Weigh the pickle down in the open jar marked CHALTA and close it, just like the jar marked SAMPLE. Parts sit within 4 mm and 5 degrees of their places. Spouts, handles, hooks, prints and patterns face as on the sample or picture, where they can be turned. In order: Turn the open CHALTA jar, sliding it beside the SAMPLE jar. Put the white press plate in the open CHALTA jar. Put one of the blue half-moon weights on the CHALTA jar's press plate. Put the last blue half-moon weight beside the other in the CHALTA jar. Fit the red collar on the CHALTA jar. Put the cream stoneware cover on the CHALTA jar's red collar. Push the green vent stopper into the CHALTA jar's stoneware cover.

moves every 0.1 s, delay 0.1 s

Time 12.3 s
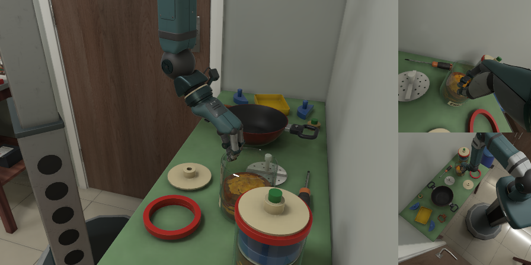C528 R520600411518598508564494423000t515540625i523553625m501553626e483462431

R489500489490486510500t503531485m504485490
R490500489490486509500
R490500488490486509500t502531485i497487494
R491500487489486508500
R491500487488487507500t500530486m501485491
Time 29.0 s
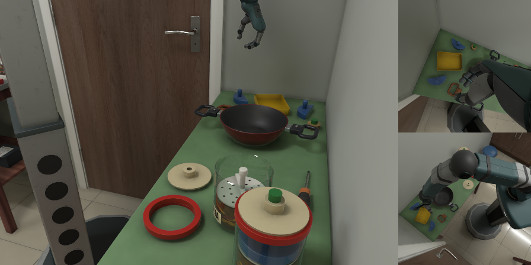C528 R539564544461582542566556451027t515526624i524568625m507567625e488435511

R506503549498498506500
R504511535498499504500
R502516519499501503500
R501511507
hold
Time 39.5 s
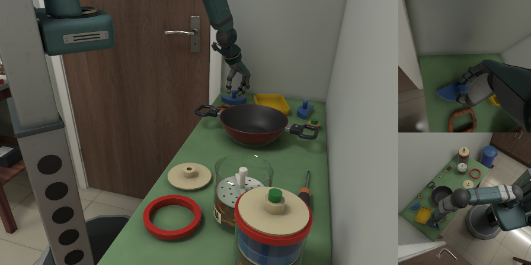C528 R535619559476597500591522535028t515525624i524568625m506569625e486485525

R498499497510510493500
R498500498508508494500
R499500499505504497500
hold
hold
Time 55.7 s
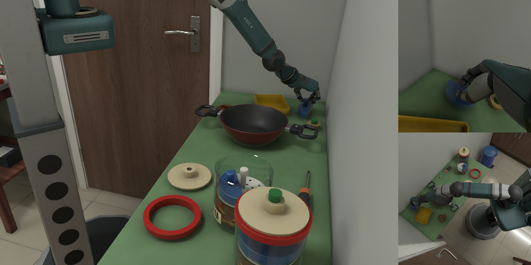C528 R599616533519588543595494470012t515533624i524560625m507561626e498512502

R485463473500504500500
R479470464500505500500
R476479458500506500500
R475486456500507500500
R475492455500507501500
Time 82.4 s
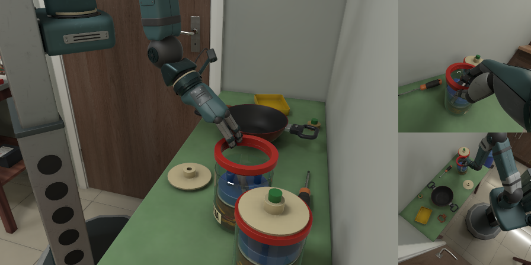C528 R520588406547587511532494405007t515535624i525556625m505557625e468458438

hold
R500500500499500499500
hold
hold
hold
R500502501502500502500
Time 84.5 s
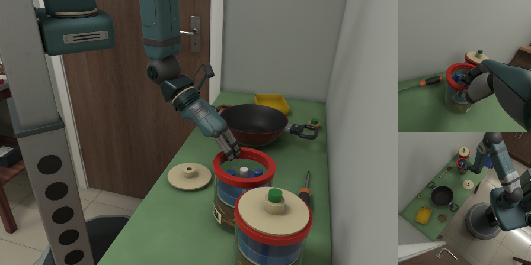C528 R519596406549586509532491406007t514535624i522556625m505557625e472467435

Rt504520492i499488495m501491495
Rt501507498i500496499m500497499
Rt500499500i500501500m500501500
Rt500497500i500503500m499503500
Rt500495500i499505500m499505500
Rt501484500i500514500m500516500
Ri501516500m501516500
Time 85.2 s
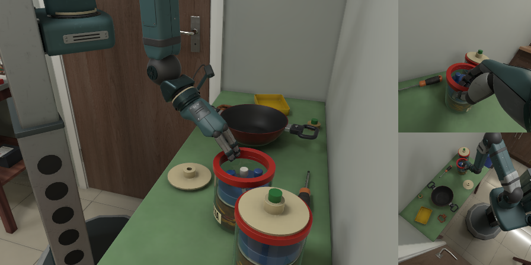C528 R519596406549586509532491406015t514530624i521561626m505561625e472467435

Rt501490500i502512500m501512500
Rt500498500m501504500
Ri502501500
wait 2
R500499500
R500497500
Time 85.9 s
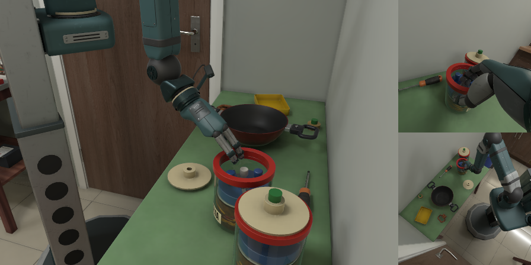C528 R519595406549586509532491406040t515519624i524574626m506575625e472467435

R500494500
R500490500
R499485501
R496481505
R491481511
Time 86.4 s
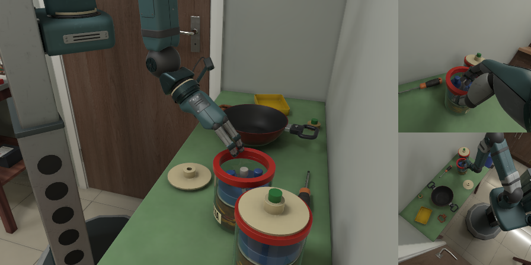C528 R519590406550586509532491406040t515519624i524574626m506575625e470463436

R480493522
R470508530501499501500
R468521532
R471529529
R476536524501500501500
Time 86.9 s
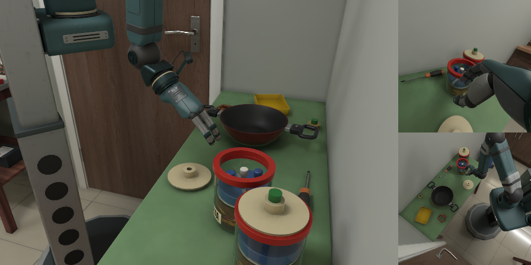C528 R505592419549587510533492406040t515519624i524574626m506575625e470461438

R481543519
R484547514
R486546511
R489537509501500501500
R492528506
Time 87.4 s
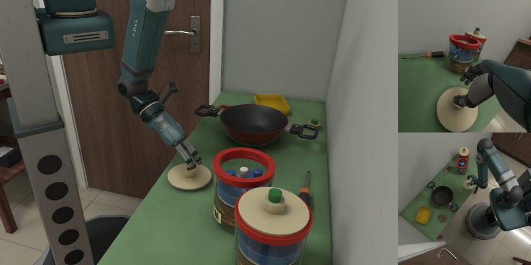C528 R495616428548587511534493406040t515519624i524574626m506575625e479487431

R496522503
R498517501
R500509499
hold
hold
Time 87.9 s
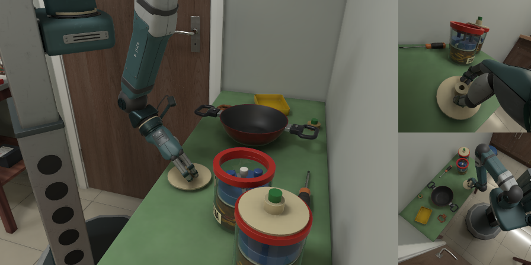C528 R494625429547587511534494406040t515519624i524574626m506575625e481500429

hold
R500500500t500510500i500494500m501490500
hold
Rt500505500i500494500m500495500
Rt500498500i500494500
Rt501507498i499496499m499495498
Rt501515496i499494498m500492497
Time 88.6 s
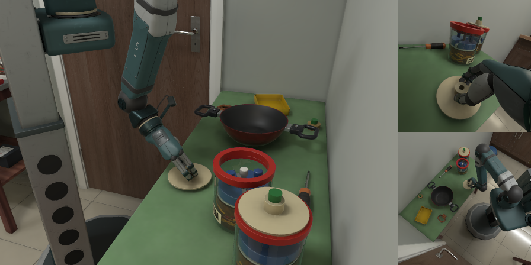C528 R494625429547587511534494406030t515523625i524568626m506568626e481500429

Rt501517496
hold
Ri499494499
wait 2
R503489498t501516496i499493498m499492497
R507478495
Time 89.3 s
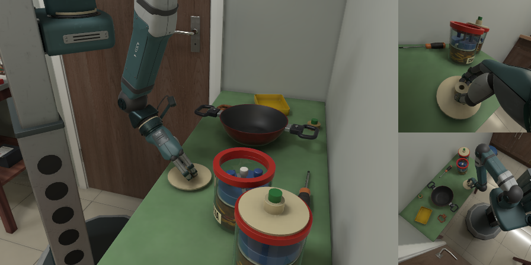C528 R494625429547587511534494406027t515525624i524568626m507567625e481500429

R512465491t502517495
R515455489501500501500t502519495i499492498m500491497
R515449488t503520495
R513448489501500501500i499491498m500490497
R512448489
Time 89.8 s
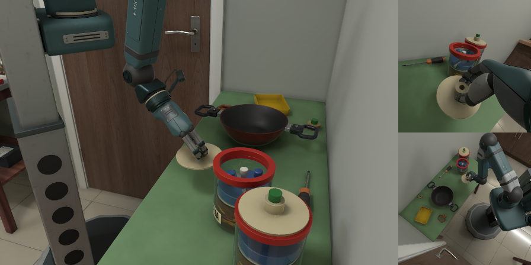C528 R501602423546588512534495406026t515526624i524568625m506567625e476475433

R513449487501500501500
R515451483501501501500
R517454478
R523464471501502501500
R528477464501502501500
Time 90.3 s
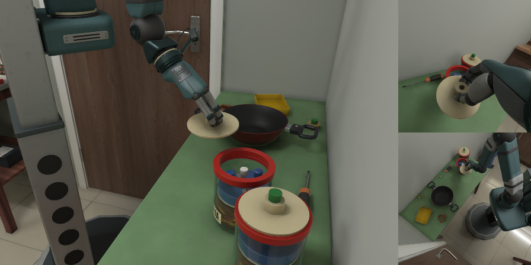C528 R510577414545588513532497405026t515526624i524568625m506567625e461448445

R530492459501502501500
R530504458500502501500
R525516463500502501500
R517525471501502500500t501519494
R506524486
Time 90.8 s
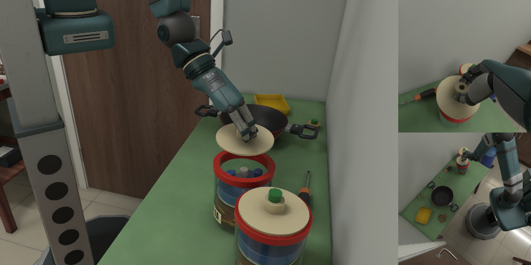C528 R525578394543589513529500404026t515526624i524568625m506567625e462451441

R497518498500501500500
R495509502
hold
R499500500
hold
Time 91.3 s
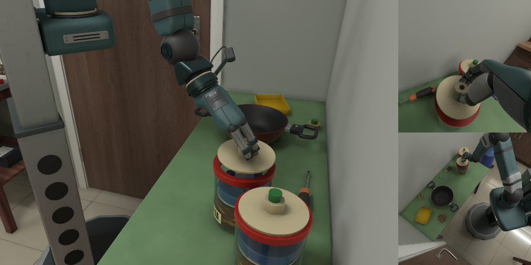C528 R525584392543589513528501404026t515526624i524568625m506567626e466458436

hold
hold
R500500500500498502500
R500501501500497504500
R501501501500496505500
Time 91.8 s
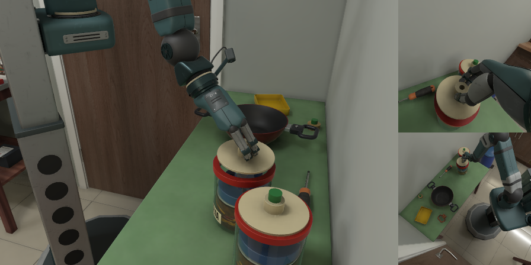C528 R525585392541590514529501404026t515526624i524568625m506567626e466458436

R501501500500496505500
R500502500
R500504500
R501503500
R501502499
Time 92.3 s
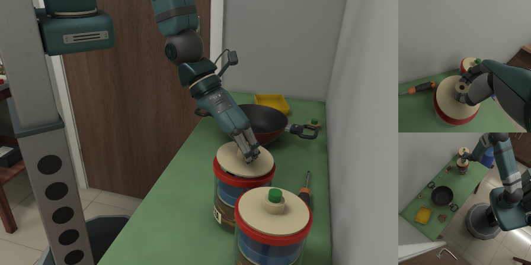C528 R525587392535592515533503406026t515526624i524568625m506567626e466459436

R500501499
R500502500499500499500
R499502501497500497500
R498502502496500496500
R498503502496500495500
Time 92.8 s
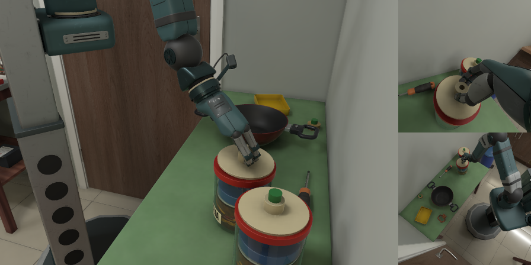C528 R525588392538592513533499406026t515526624i524568625m506567626e467460435

R497503503496500496500
R498501502497500497500
hold
hold
R500500500t500514496i499493498m500492497
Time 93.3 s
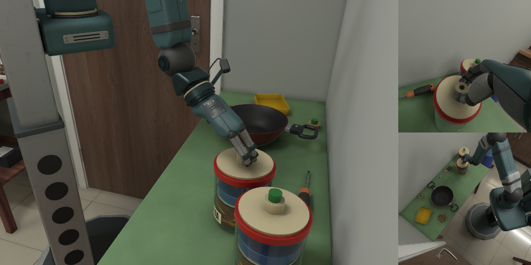C528 R525589393543590508533493406026t515526624i524568625m506567626e468462434

Rt500505499i500498499m500497499
Rt500499500i500501500m500501500
Rt500497500i500503500m500503500
Rt500495500i500505500m500505500
Rt500495500i500505500m500506500
Rt500497500i500503500m500504500
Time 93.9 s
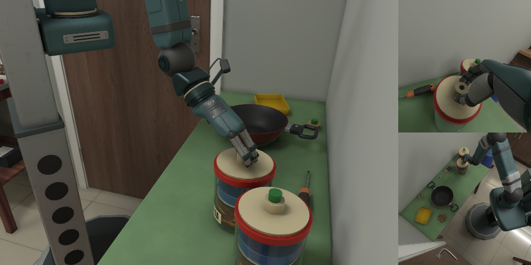C528 R525589393543590508533493406032t515523624i524571625m506570626e468462434

Rt500499500
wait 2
R500499500
R500496500
R500492500
R500490500
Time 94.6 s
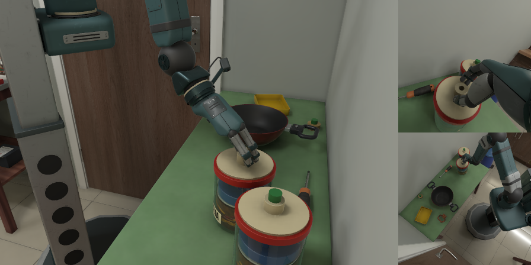C528 R525588393543590508533493406039t515520624i524574625m506574626e468462435

R500490501
R500494501
R500498500
hold
hold
R500490500t500505500i500495500m500494500
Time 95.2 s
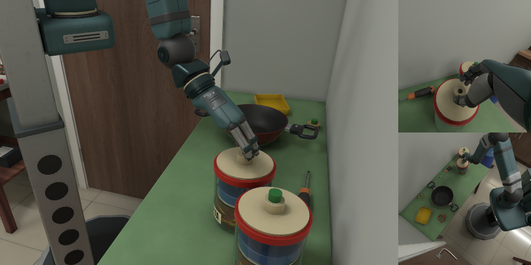C528 R525585393543590508533493406039t515520624i524574625m506574626e466459436

R501479502500499501500
R504476513499495502500t500505500i500495500
R508479526497490504500i499499500
R513491536495486505500t501506499i499497500m500497499
R516504542495484505500t500501500i500499500m500498500
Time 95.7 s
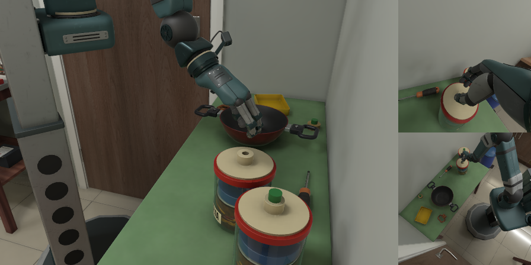C528 R527575400538592509543491410028t515525624i524569625m506568626e463451442

R518512545495484505500t500504499i500497499m500497499
R520514545495484504500t500499500i501500500m500501500
R520514544495483504500
R521514544495483504500t500498501i500501501
R522514543495483503500
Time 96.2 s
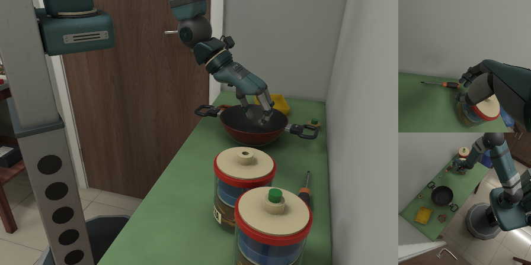C528 R535582424527596510569488429024t515527624i524567625m506567625e471453451

R522515542495483503500
R523515542494483503500
R524515542494483503500
R525514542494484503500
R526514541494484502500
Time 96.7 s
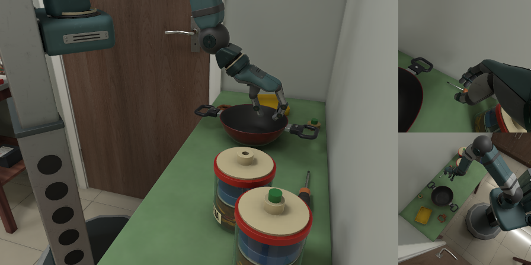C528 R547590446518598506589486456026t515526625i524567626m506567625e481459460

R527515541494484502500
R529516541494484502500
R531516541493483502500
R531516541493483502500
R532515541493484501500
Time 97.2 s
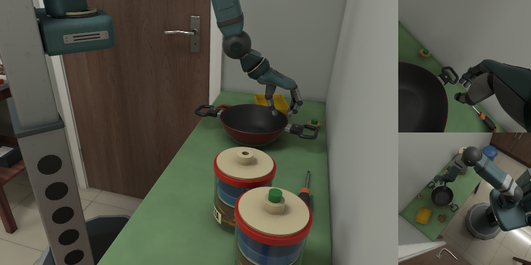C528 R562599467513599498598487487026t515526625i524567626m506567625e490469472

R533516541493485501500
R535516539493485501500
R536516538493485500500
R536516537493486500500
R537516536493486500500
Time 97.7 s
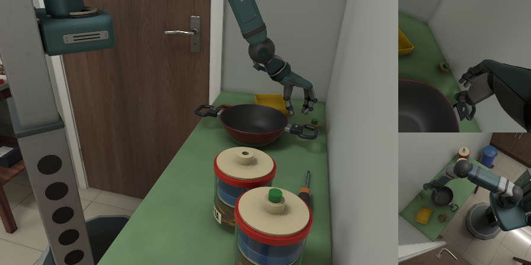C528 R581608488513598488598489518026t515526625i524567626m506567625e497484483

R537517534493487500500
R535518531494488500500
R527519523495491499500
R517520514497494499500
R508519506
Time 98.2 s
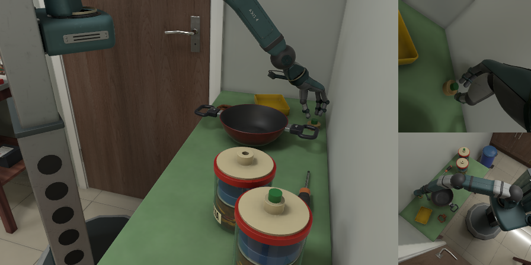C528 R598618503516597479592494539026t515526625i524567626m506567625e500506492

R502516502500499499500
R500510501
hold
hold
Ri500501500
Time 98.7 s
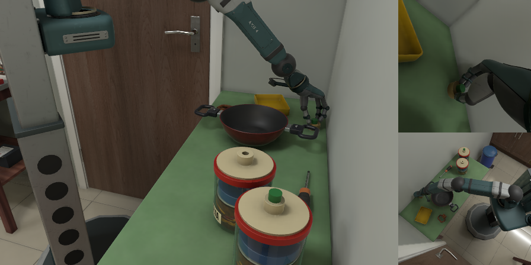C528 R599623504517596479591493541025t515526625i524567626m506567625e500516493

R499501499t500505500
Rt500504500
Rt500504500
Rt500505500
Rt500505500
Rt500505500
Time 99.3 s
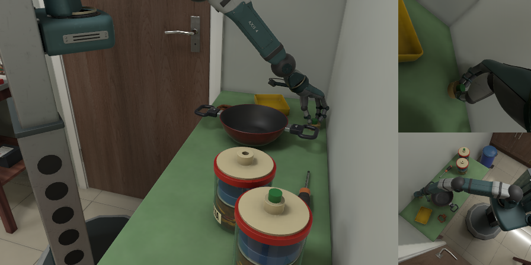C528 R599623504517596479591493541021t515531625i523567626m506567625e500515493

Rt500507499
Rt500509498
Rt500509498
Rt500509498
Rt500509498
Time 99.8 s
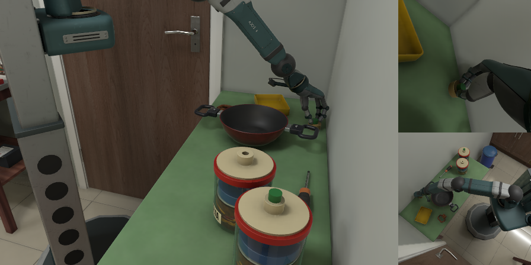C528 R599623504517596479591493541018t514535625i524568626m506568625e500515493

Rt500509498
hold
R501500499
R501494499
R501488500
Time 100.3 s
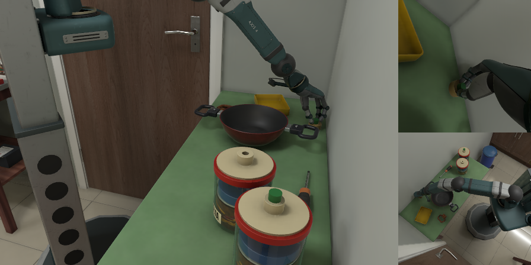C528 R599623504517596479591493541017t513537625i524569626m506569626e500515493

R500484500t500504499
R499485499t500505499
R500491499t500506498
hold
R500500500t499506498
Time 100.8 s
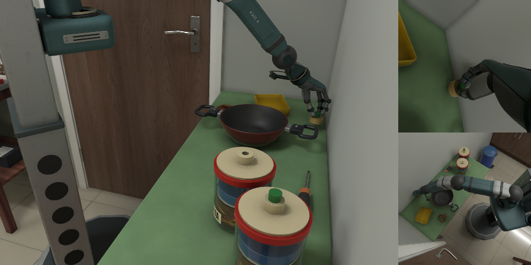C528 R599617504517596479591493541016t514538625i524569626m506570626e500509493

Rt499507498
R499500500t499508498
R495504500
R492508501
R491509501t500507498
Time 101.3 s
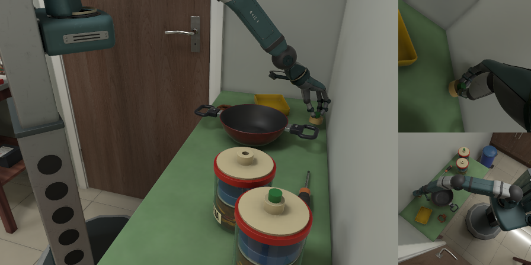C528 R598618504517596479591493541016t513539625i524570626m506570626e500508493

R491509501t499505498
R494509501t499504499
R497509501t499503499
Rt499503499
R500501500t499502499
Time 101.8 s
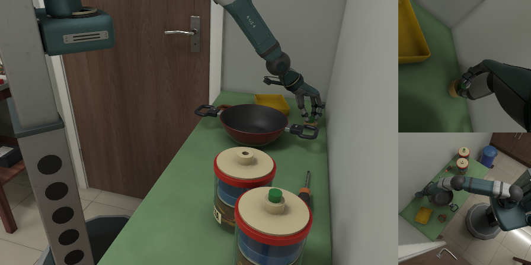C528 R595623505517596479591493541016t512538625i524569626m506570626e500510493

Rt499501499
hold
Rt500503499m500498499
Rt500501500i500501500m500499500
Rt500499500m500502500
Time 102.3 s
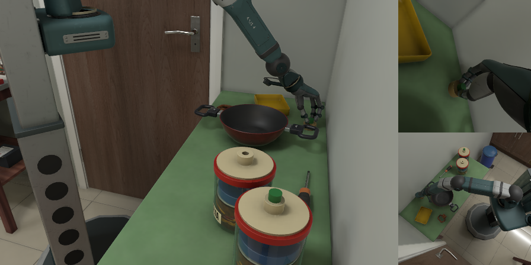C528 R595623505517596479591493541017t511537625i524568626m506570626e500510493

Rt500497500i500504500m500504500
Rt500495500i500506500m500506500
Rt502488500i500503500
Rt503490500i500497500m500499500
Rt503494500i500494500m500494500
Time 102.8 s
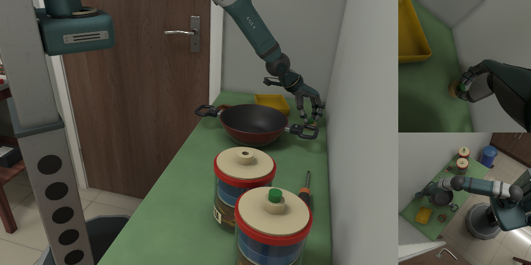C528 R595623505517596479591493541027t511532625i524574626m506575626e500510493

Rt502498500m500493500
R501500499504505501500
R502500499508509502500t501500500
R502500499508510502500
R501500499508509502500
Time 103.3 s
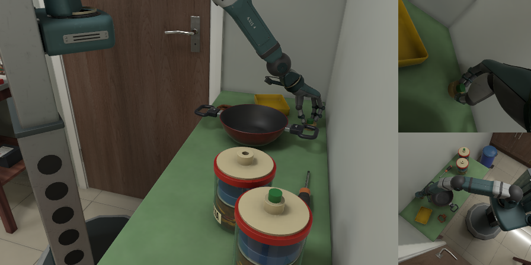C528 R595623505514598484594492534027t514526625i524568626m506569626e500511493

R500500499507508502500
R501500499507508502500
R501501498508510502500
R501501498509511502500
hold
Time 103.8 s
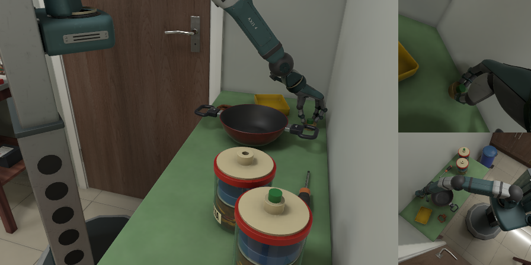C528 R595623505508600498599493514027t515526625i524568626m506568626e500512491

R500500500502502500500
R500500500
hold
hold
R500499499
hold
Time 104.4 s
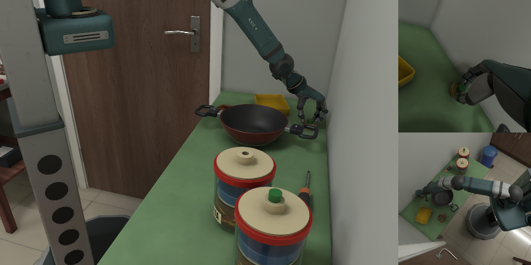C528 R595623505507600501599493510027t515526625i524568626m506568626e500512491

R499499499
hold
hold
hold
Rt500506500
hold
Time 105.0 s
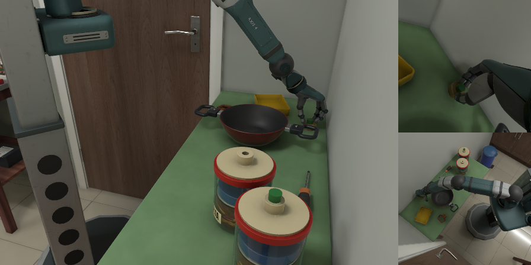C528 R595623504507600501599493510027t515526625i524568626m506568626e500511491

hold
Rt501506500
Rt501506499
Rt501507499
Rt501507499
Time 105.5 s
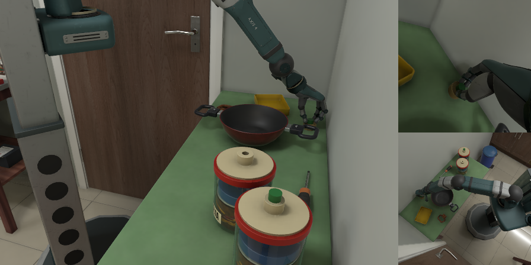C528 R595623504507600501599493510018t515535624i524568626m506568626e500511491

Rt501508498
Rt500509497
Rt500509497
Rt499509497i500498499m500499499
Rt499509497
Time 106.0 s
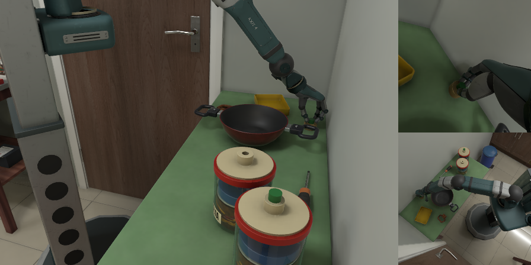C528 R595623504507600501599493510015t515540623i524571626m506570626e500511491

Rm500497499
hold
R500496500
R500490500
R500486500
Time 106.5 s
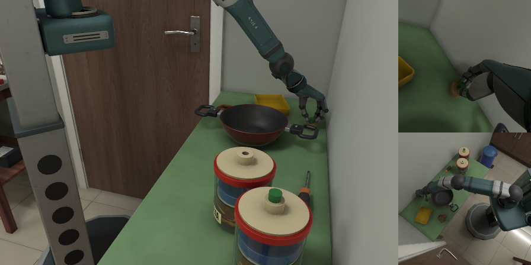C528 R595622504507600501599493510015t514541623i525571626m506571626e500511491

R500484500
R500488500
R500494500
hold
hold
